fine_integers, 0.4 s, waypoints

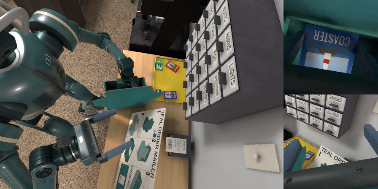R 440 -86 459, 74 67 -7, 65 -67 36, 110. L 403 145 89, 24 -43 -87, -87 -50 0, 89. Base. Camera 477 -143 917, -1 36 -93, 95 29 10
44013,-8632,45914,-18099,-11220,-19499,11000,40322,14533,8939,24344,-14059,6364,8887,0,0,0

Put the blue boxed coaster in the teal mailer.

44019,-8631,45916,-18097,-11220,-19500,11000,41891,14320,2571,23950,-14480,6260,7913,2,1,0
